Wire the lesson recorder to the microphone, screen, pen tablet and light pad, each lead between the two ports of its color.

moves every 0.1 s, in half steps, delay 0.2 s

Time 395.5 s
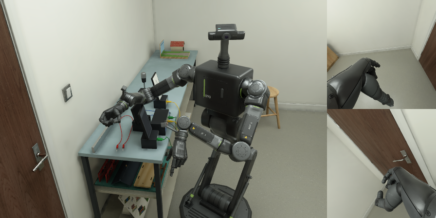C528 R427678553518526405402498480012t517527606i517567607m506543574r490540566l479539560e465697672 L498724523459591493485500599071t515512623i515395624m506456574r490460566l478461560e584710529

hold
hold
hold
hold
hold
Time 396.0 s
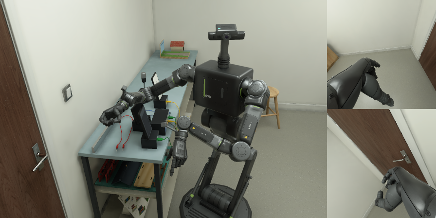C528 R427678553518526405402498481012t517527606i517567607m506543574r490540566l479539560e465697673 L498724524459591493485501599071t515512623i515395624m506456574r490460566l478461560e584710530

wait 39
Re490480510
Re482458521
Re477444524
Re480444521
Re482448517
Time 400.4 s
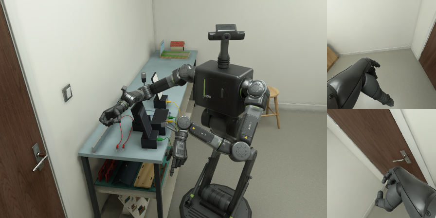C528 R427678553518526405402498481012t517527606i517567607m506543574r490540566l479539560e463693675 L498724524459591493485501599071t515512623i515395624m506456574r490460566l478461560e584710530

Re485452513
Re486454509
Re488456510
hold
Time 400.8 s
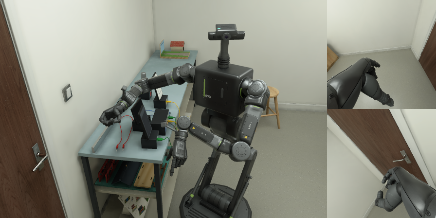C528 R427678553518525405402498481012t517527606i517567607m506543574r490540566l479539560e459682678 L498724524459591493485501599071t515512623i515395624m506456574r490460566l478461560e584710530

hold
hold
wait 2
B506503505
B518510516
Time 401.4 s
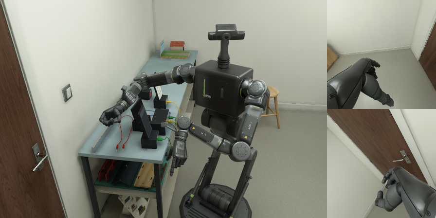C528 R427678553518526405402498481012t517527606i517567607m506543574r490540566l479539560e458677679 L498724524459591493485501599071t515512623i515395624m506456574r490460566l478461560e584710530

B531519528
B541525537
B547529542
B547529542
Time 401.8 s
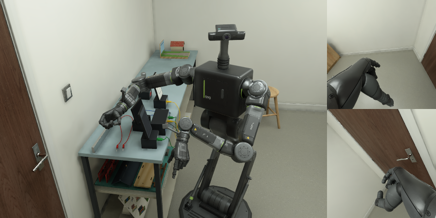C528 R429677542522525406403497477012t517527606i517567607m506543574r490540566l479539560e454677666 L501723515459591491481501598071t515512623i515395624m506456574r490460566l478461560e586710522

B542526537
B532519528
B517511516
hold
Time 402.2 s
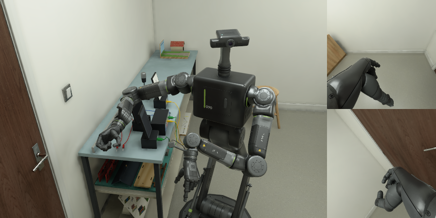C528 R436679497534526409406498465012t517527606i517567607m506543574r490540566l479539560e445677629 L511724480461591487469500595071t515512623i515395624m506456574r490460566l478461560e595710501

hold
hold
hold
hold
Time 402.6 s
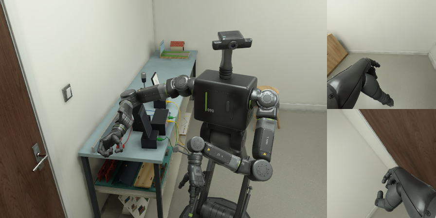C528 R439677492536525410407497462012t517527606i517567607m506543574r490540566l479539560e445676621 L515723476461591485466501594071t515512623i515395624m506456574r490460566l478461560e597710497

hold
hold
hold
hold
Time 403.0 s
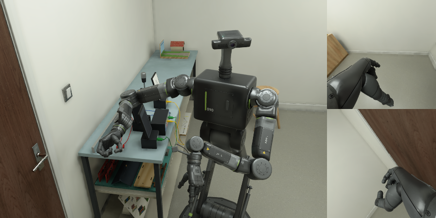C528 R438678490536526410407498462012t517527606i517567607m506543574r490540566l479539560e444677620 L514724474461591486466500594071t515512623i515395624m506456574r490460566l478461560e597710497

hold
hold
hold
hold
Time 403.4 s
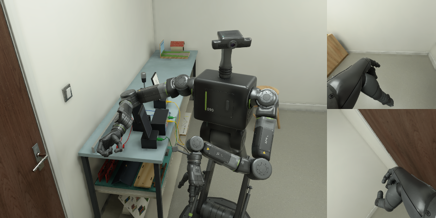C528 R438678491536526410407498462012t517527606i517567607m506543574r490540566l479539560e444677620 L514724475461591485466501594071t515512623i515395624m506456574r490460566l478461560e597710497

hold
hold
hold
hold
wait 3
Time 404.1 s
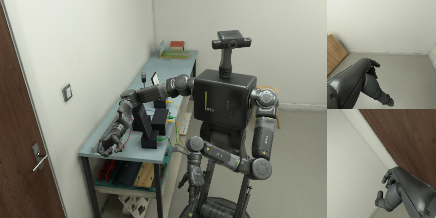C528 R438678490536526410407498462012t517527606i517567607m506543574r490540566l479539560e444677620 L514724475461591485466501594071t515512623i515395624m506456574r490460566l478461560e597710497

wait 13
Le503476476
Le507450453
Le507434442
Le504428446
Le501426451
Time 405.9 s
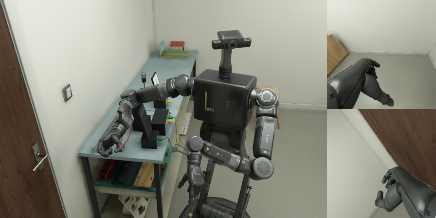C528 R438678490536526410407498462012t517527606i517567607m506543574r490540566l479539560e444677620 L514724475461591485466501594071t515512623i515395624m506456574r490460566l478461560e598702490

Le498422457
Le495420462
Le490418467
Le489418473
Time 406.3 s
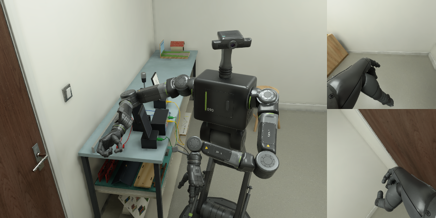C528 R438678490536526410407498462012t517527606i517567607m506543574r490540566l479539560e444677620 L514724475461591485466501594071t515512623i515395624m506456574r490460566l478461560e599691482

Le491442484
hold
hold
hold
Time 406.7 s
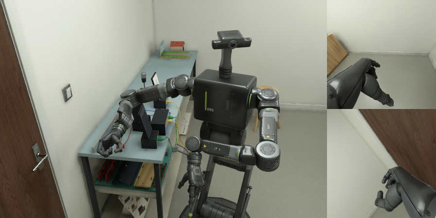C528 R438678490536526410407498462012t517527606i517567607m506543574r490540566l479539560e444677620 L514724475461591485466501594071t515512623i515395624m506456574r490460566l478461560e597675477

hold
R516500511506494503500 Lt500491501i500509501
R532502523511488506500 Lt500486501i500515501
R543502539518482510500 L504496501t500485501i500515501
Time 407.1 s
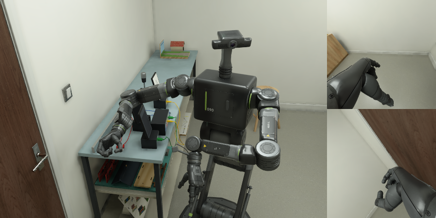C528 R439678490536526410408498462012t517527606i517567607m506543574r490540566l479539560e444677620 L514724475461591485466500594071t515512623i515395624m506456574r490460566l478461560e597675477

R550502548522476512500 Lt500487500i500513500
R548502556523474517500 Lt500487500i500513500
R546500558523474519500 Lt500486500i500513500
R540500559521472518500 Lt500488500i500512500
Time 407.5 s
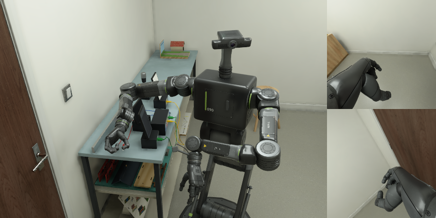C528 R447680499545540420414497449013t517527606i517567607m506543574r490540566l479539560e444669627 L514724475461591485466500594043t515494624i515415625m506456574r490460566l478461560e597675477

R535498560521472520500 Lt500490500i500510500
R529498563518472522500 Lt500492500i500504500
R526498564516472523500 Lt500498500i500503500
R524498566514472523500 Lt500497500
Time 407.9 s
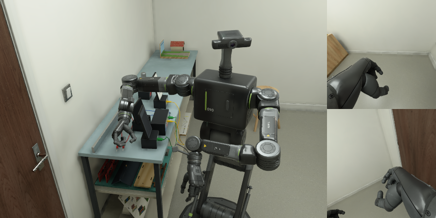C528 R455681513552559439427494432013t517527606i517567607m506543574r490540566l479539560e446659638 L514724475461591486466500594020t515478624i515429625m506456574r490460566l478461560e597675477

R522498565513470525500 Lt501492498i501510498m500500499r500500499l501499499
R520502565512470525500 Lt500499500i500501500m500501500r501500500l501500500
R516504566509470526500 Lt501492499i501507499m500500499r500500499l501500499
R514508566505470525500 Lt499503501i499496501m500500501r500500501l500500501
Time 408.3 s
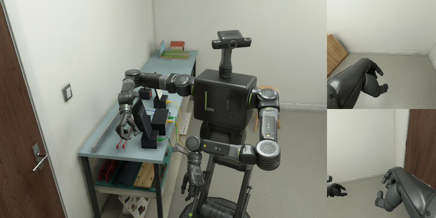C528 R459682528551573455443489418013t517527606i517567607m506543574r490540566l479539560e450654648 L514724475461591486466500594011t515472624i516435624m506456574r490460566l479461559e597675477

R513510568503470525500
R512514565504468523500
R509516567502468523500e531486539 Lt500502500
R508520565500468522500e531494539
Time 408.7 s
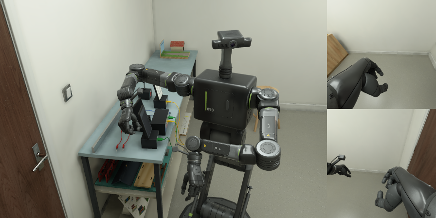C528 R460684540547582466461484409013t517527606i517567607m506543574r490540566l479539560e454650655 L514724475461591485466501594015t515474624i515432625m506456574r490460566l479461560e597675477

R506522564498468522500
R506526562496466522500
R504530562496464520500
R503532560497464518500
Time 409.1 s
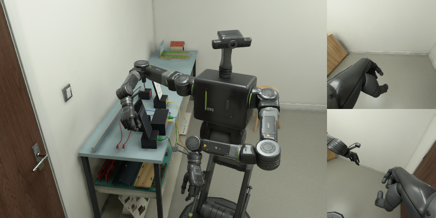C528 R461689554540588475485479403013t517527606i517567607m506543574r490540566l479539560e461648664 L514723475461591485466501594016t515475624i515431625m506456575r490460567l479461560e597675477

R501536557497464518500
R500538555495464515500
R500540555495462513500
R496542554496462511500
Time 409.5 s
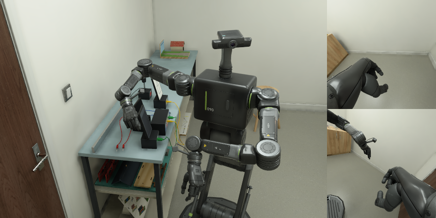C528 R461697568534592482515475404013t517527606i517567607m506543574r490540566l479539560e467648670 L514723475461591485466501594016t515475624i515431625m506456575r490460567l479461560e597675477

R496544552496462511500
R495544548496462509500
R493544547496462509500
R489544545498462508500
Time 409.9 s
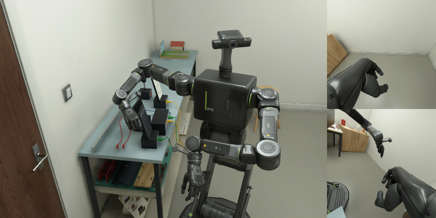C528 R460705578531594486539474411013t517527606i517567607m506543574r490540566l479539560e467649670 L514723475461591485466501594016t515475624i515431625m506456575r490460567l479461560e597675477

R490544543501462506500
R488546540501460506500
R486546538501460506500
R485544536503462507500
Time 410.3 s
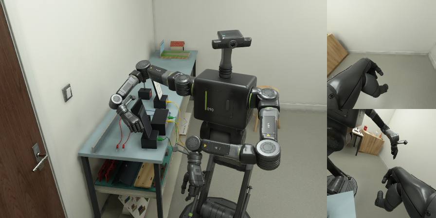C528 R457715588530595493562475425013t517527606i517567607m506543574r490540566l479539560e465650668 L514723475461591485466501594016t515475624i515431625m506456575r490460567l479461560e597675477

R483542533503462505500
R483542533505462505500
R482544531507460505500
R480542529507462505500
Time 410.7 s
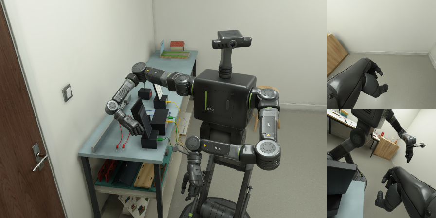C528 R453724595527596502581478445013t517527606i517567607m506543574r490540566l479539560e459652662 L514723475461591485466501594016t515475624i515431625m506456575r490460567l479461560e597675477

R479540526507462505500
R479538526509462506500
R477536524511462506500
R475536524513464507500
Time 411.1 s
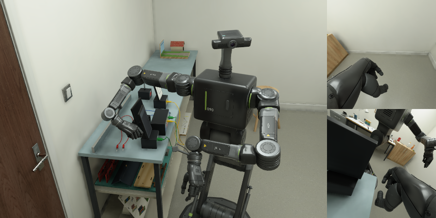C528 R449733602521597513593484468013t517527606i517567607m506543574r490540566l479539560e454654655 L514723475461591485466501594016t515475624i515431625m506456575r490460567l479461560e597675477

R475536522513464507500
R474534519513464507500
R474532517513464509500
R474530517515464509500
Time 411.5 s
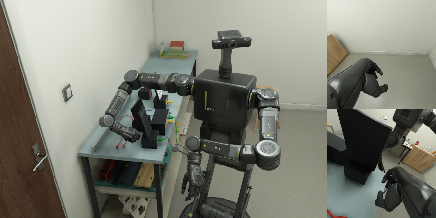C528 R442742608511596527599490496013t517527606i517567607m506543574r490540566l479539560e448658644 L514723475461591485466501594016t515475624i515431625m506456575r490460567l479461560e597675477

R472530517517464509500
R471530515516466511500
R471528513516466511500
R471526513516466511500
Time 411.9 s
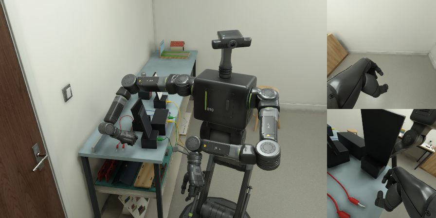C528 R435749611497592538598495519013t517527606i517567607m506543574r490540566l479539560e445662636 L514724475461591485466501594016t515475624i515431625m506456575r490460567l479461560e597675477

R471524511516468511500
R476518510514474511500e492506468
R485512505511482508500e494504476
R491504502505490505500
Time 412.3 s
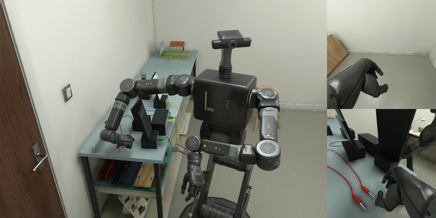C528 R429754614483588545592498538013t517527606i517567607m506543574r490540566l479539560e444665631 L514724475461591485466501594016t515475624i515431625m506456575r490460567l479461560e597675477

hold
hold
hold
hold
hold
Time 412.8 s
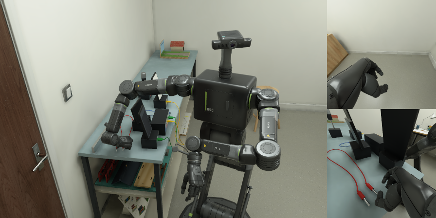C528 R427755614478586547590500544013t517527606i517567607m506543574r490540566l479539560e443666628 L514724475461591485466501594016t515475624i515431625m506456575r490460567l479461560e597675477

hold
L504500499
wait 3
R497510514501504496500t500501500i500499500
R491522527502506492500t501507498i501493497m500500498r500500498l500500498
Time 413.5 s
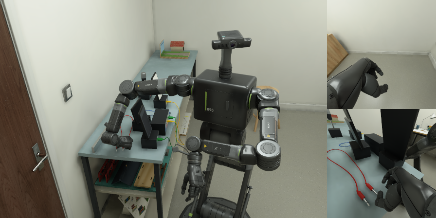C528 R427755614478586547590500544013t517527606i517567607m506543574r490540566l479539560e443666628 L514724475461591485466501594016t515475624i515431625m506456575r490460567l479461560e597675477

R487530534502508490500t500501500i500498500m500500499r501500500l500500499
R488528532502508490500t501507498i501493498m500500498r500500498l500500498
R491526527t500498502i500502502m500500501r500500501l500500501
R496524520t500498501
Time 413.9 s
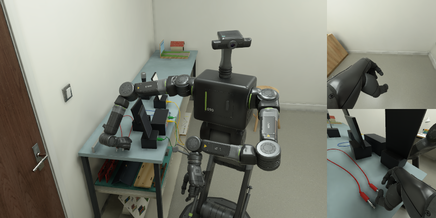C528 R425761620486586549592493539007t518531605i518562607m506543573r490540565l479539559e443669626 L514724475461591485466501594016t515475624i515431625m506456575r490460567l479461560e597675477

R499522514
R500518510500500500500
R500512508
R501506506
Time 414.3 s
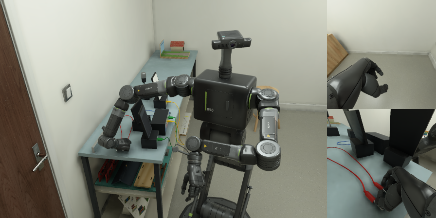C528 R424766623487586549592492539009t518530606i518564608m506543574r490540566l479539560e444672624 L514724475461591485466501594016t515475624i515431625m506456575r490460567l479461560e597675477

R501502504
hold
hold
Rt500502501i500497500
Rt499504501i500495500
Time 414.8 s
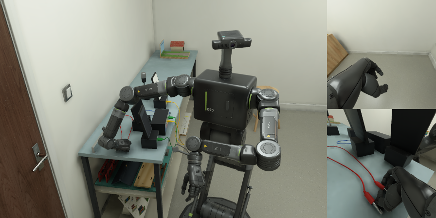C528 R423767624487586549592492539009t518530605i518564608m506543574r490540566l479540560e444672624 L514724475461591485466500594016t515475624i515431625m506456575r490460567l479461560e597675477

Ri500495500
R504498503t499503501i500495500
Rt499501501i500499500
Rt500499499i501498498r500500499l500500499
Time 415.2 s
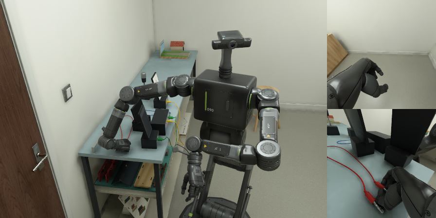C528 R423767624487586549592492539004t518533606i518560608m506543574r490540566l479540560e444672624 L514724475461591485466501594016t515475624i515431625m506456575r490460567l479461560e597675477

Rt500501498i501496497m500500497r500500497l500500497
Rl501500497
R502496500t500502500i500497499m500500497r500500497
Rt500500501i500498500m500500497r500500497l501501498
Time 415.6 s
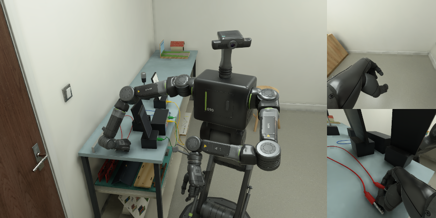C528 R423767624487586549592492539002t518533605i519558607m506543572r490540564l478540557e444672624 L514724475461591485466501594016t515475624i515431625m506456575r490460567l479461560e597675477

Rm500500497l500500498
Rr500501498l500500498
Rt500502500l500500499
hold
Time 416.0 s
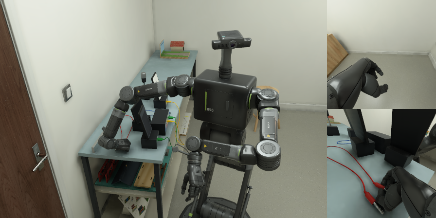C528 R423767624487586549592492539002t518533606i518558608m506543568r490540561l479540555e444672624 L514724475461591485466501594016t515475624i515431625m506456575r490460567l479461560e597675477

R502496500t500505498i501495498
R502492500t501509496i502491496m500501499
R503482494t501512494i502488494m500501498r500501498l500501498
R507470485m500500497
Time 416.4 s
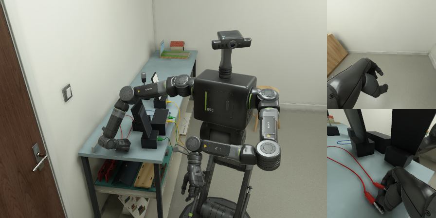C528 R423766624487586549592492539001t518535605i519558608m506544568r490541560l479540554e444672624 L514724475461591485466501594016t515475624i515431625m506456575r490460567l479461560e597675477

R507472483m500500497r500501497l500501498
R506482489t502511495i502488493m500500497l500501498
R502494498502500500500m500501498r499501498
hold
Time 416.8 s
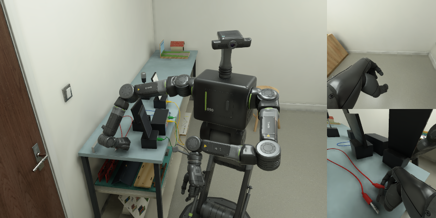C528 R424762622487586549592492539001t517535605i518557608m506544565r490542558l478541552e444670625 L514724475461591485466501594016t515475624i515431625m506456575r490460567l479461560e597675477

hold
R505474495 Lt500499500i500501500
R509452487500502500500 L501496504502500502500t500496499i500503499r500500499l500500499
R518450473495512505500 L500492520513504509500t501488497i501511497m500500497r500500497l500500498
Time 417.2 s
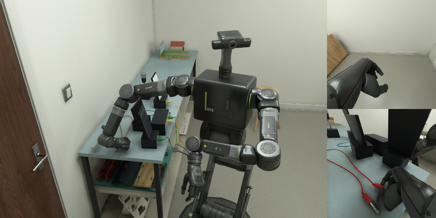C528 R424762622487586550592492539001t517535606i518557608m506545563r490543556l478542551e444670625 L514724475461591485466501594016t515475624i515431625m506456575r490460567l479461560e597675477

R528464461492522509500 L497490536524508515500t500496499i500503499m500500499r500500499l501500500
R536470452490528510500 L495488546529512520500t501491498i501509498m500500498r500500498l501500499
R539470448490530510500 L494486550530512522500t501486496i502514496m500500497r500500497l501500497
R537470448490530510500 L494486550530512522500t499506502i499495502m500500502r500500501l500500501
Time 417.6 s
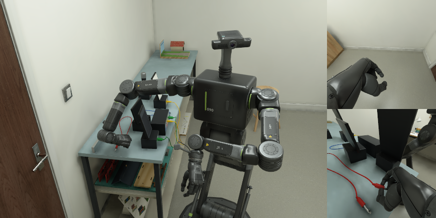C528 R429752614489587547596498527001t517535606i518557608m506545563r490543556l478542551e444665631 L513722481453588499471485595005t515467623i516438624m506456573r490460565l479461559e601677476

R536470450490530508500 L494488550530510522500t499511503m500500502l500500502e529516499
R536470450490530508500 L494488550530510524500r500500502l500500502e531516500
R536470450490528510500 L492490549530510524500m500500501r500500501
R538470450490528510500 L491492547530508524500
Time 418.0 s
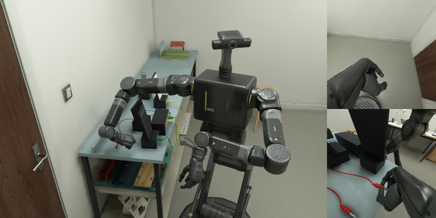C528 R435748605492590543600505509001t517535606i518557608m506545563r490543556l478542551e445663633 L511720491441579518481465592009t515471624i515436625m506456574r490460565l479461559e606680476

R536470450490530510500 L489494547530508526500
R536470450490530508500 L487496546530506526500
R536470450490530508500 L487498546528506526500
R536470452490530508500 L485500546528506526500
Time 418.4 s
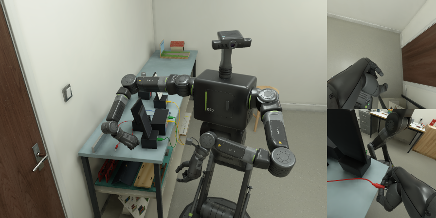C528 R443742594493592539598512487001t517535606i518557608m506545563r490543556l478542551e445661637 L508718502430562537494444583013t515473624i515434626m507456574r490460566l479461559e612685477

R534470452490530508500 L483502546527504528500e519536518
R536470450490530508500t503511494 L481506545530504526500
R536468450490530510500 L480508549530504526500
R536468452490530508500 L478510549530502526500
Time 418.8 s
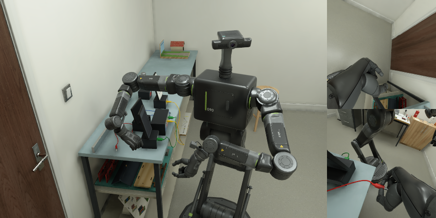C528 R451736583496594533592517464001t517535606i518557608m506545563r490543556l478542551e447658641 L503718513422536551511428568013t515474624i515434626m507456574r490460566l479461559e616695482

R536468452490530508500 L478510551530500526500
R536470452490530508500 L478512553530500526500
R538470450490530508500 L477514557530500526500
R538468452490530508500 L479514557530500524500e498566561
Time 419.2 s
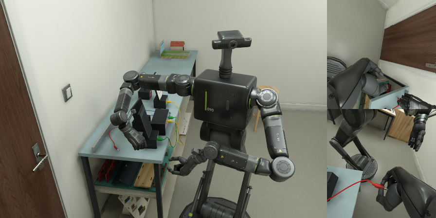C528 R457730574496596528582519446001t518535605i518557608m506545563r490543556l478542551e447657643 L498719522418514556524419554013t515474624i515434626m507456574r490460566l479461559e618703487

R538468452490530508500 L477514557530500522500e497566569
R538468452490530508500 L477514557530500522500e493558568
R538468452491530506500 L475512556530498522500e490548561
R536470452491530506500 L475510554532498523500
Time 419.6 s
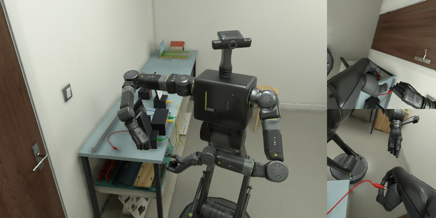C528 R465723563496598522566519427001t518535605i518557608m506545563r490543556l478542551e448657643 L492721536419484556540415534013t515474624i515434626m507456574r490460566l479461559e617719502

R533470454491530506500 L476508550531498520500
R526476462491524506500 L481502537525498517500
R518484473493516505500 L485500524518500512500
R511492486498508502500 L494500511509500506500
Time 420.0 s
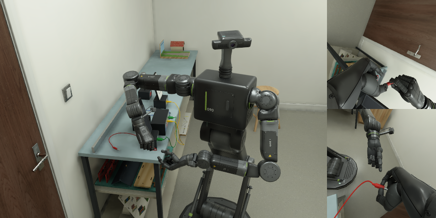C528 R472718554495599516549517415001t518535605i518557608m506545563r490543556l478542551e447657640 L487722545422462549552416517013t515473624i515434626m507456574r490460566l479461559e614726513

hold
hold
hold
hold
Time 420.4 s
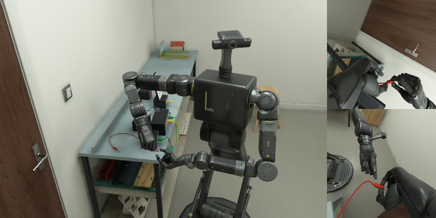C528 R473717552495599515546516413001t518535605i518557608m506545563r490543556l478542551e446657639 L486722547423458548554417514013t515473624i515434626m507456574r490460566l479461559e613726514

hold
R498500498 L500498498
hold
R500500498
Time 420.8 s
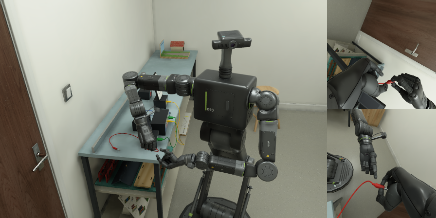C528 R473717552495599515546516413001t518535605i518557608m506545563r490543556l478542551e446657639 L486722547423458548554417514013t515473624i515434626m507456574r490460566l479461559e613726514

hold
hold
hold
hold
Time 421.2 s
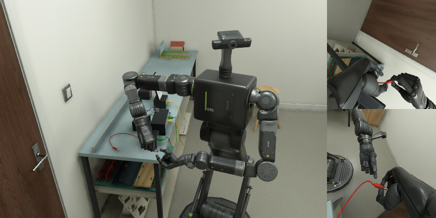C528 R472718552495599515546516413001t518535605i518557608m506545563r490543556l478542551e446657639 L486722547423458548554417514013t515473624i515434626m507456574r490460566l479461559e613726514

L492494509506492501500
L482490519512484502500
Rt503511495 L479490526516480503500
L477490522514480503500
